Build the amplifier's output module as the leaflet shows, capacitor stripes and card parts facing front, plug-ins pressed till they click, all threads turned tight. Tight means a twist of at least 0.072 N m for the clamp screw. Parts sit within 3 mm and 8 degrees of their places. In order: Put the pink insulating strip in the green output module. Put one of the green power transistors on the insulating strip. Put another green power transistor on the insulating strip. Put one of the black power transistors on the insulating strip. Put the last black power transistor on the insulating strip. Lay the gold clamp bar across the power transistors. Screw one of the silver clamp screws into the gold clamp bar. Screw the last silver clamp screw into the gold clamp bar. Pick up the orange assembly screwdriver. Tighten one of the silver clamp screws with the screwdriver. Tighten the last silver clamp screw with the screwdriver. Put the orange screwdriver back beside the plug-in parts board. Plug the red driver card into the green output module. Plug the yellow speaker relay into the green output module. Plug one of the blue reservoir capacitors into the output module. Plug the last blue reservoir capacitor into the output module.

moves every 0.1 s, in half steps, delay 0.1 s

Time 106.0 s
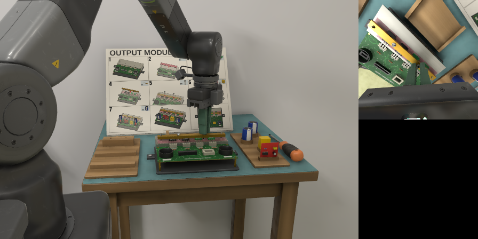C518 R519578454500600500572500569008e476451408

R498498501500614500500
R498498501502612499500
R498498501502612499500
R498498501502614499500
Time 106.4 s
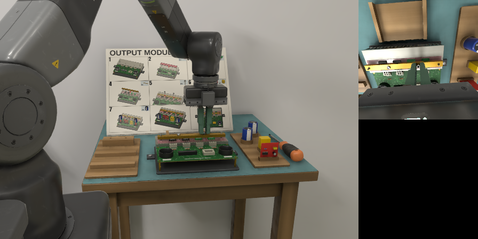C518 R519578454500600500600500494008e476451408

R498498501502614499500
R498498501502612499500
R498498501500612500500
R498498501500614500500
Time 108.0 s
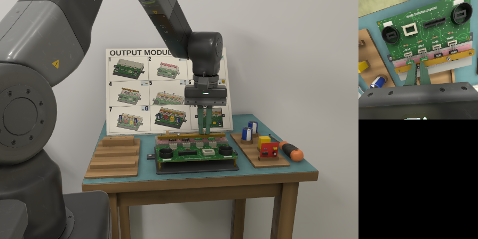C518 R519578454500600500402500519008e476451408

R497498499500512500500
hold
hold
R499498498502498499510
R499498498502498499507
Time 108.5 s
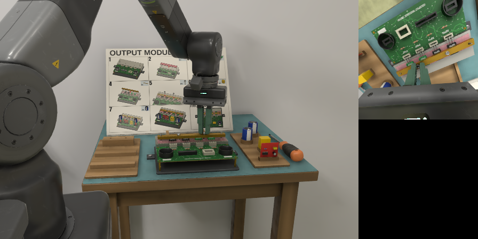C518 R519578454500600500403500525008e476451408

R497498499500500500500
hold
hold
hold
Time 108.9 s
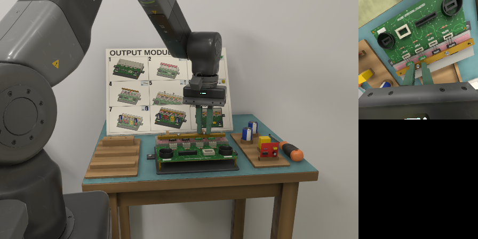C518 R518578454500600500403500525015e476451408

R499498498500474500500
R499498498500430500500
R499498498500400500500
R498498496501390502500
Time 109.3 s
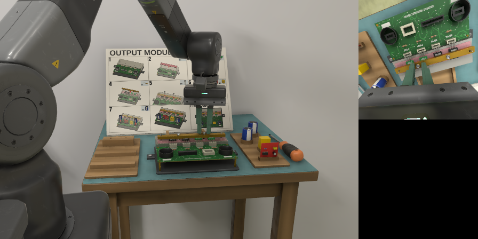C518 R518578454500600500400500491015e476451408

R499498498501388502500
R499498498500388500500
R499498498500388500500
R499498498500388500500
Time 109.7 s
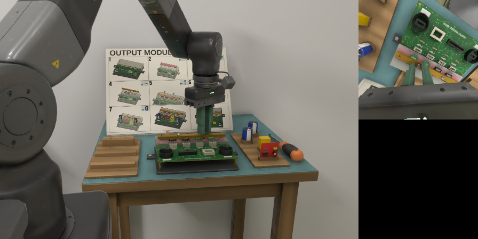C518 R518578454500600500448500415015e476451408

R499498498500388500500
R496498497500388500500
R498498496501388502500
R499498498501388502500
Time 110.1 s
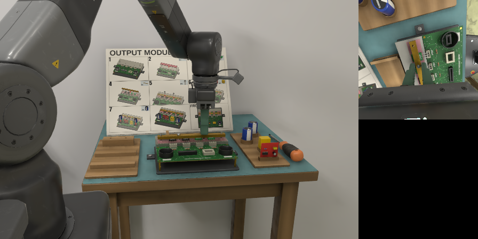C518 R518578454500600500528500404015e476451408

R499498498500388500500
R497498499500388500500
R499498498500388500500
R499498498500388500500
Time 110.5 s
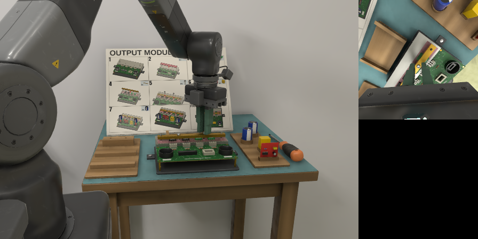C518 R518578454500600500585500447015e476451408

R499498498500388500500
R499498498500388500500
R499498498500388500500
R498498496500388500500
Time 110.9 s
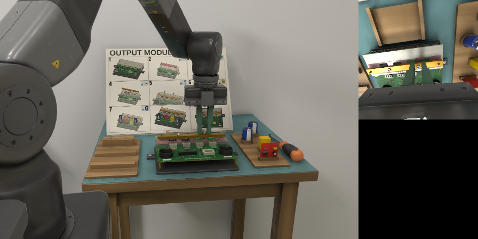C518 R519578454500600500593500537015e476451408

R496498497500388500500
R499498498500388500500
R499498498501388502500
R499498498501388502500
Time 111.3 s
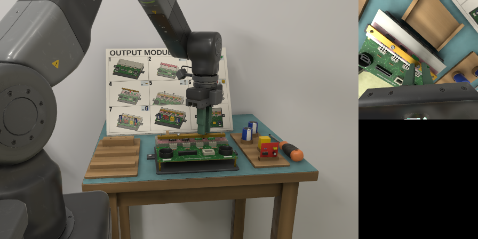C518 R518578454500600500535501594015e476451408

R499498498502388499500
R499498498502388499500
R497498499500388500500
R499498498500388500500
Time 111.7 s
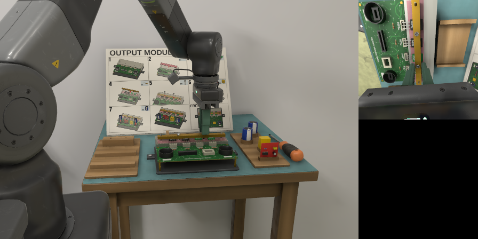C518 R519578454500600500463500593015e476451408

R499498498500414500500
R499498498500458500500
hold
hold
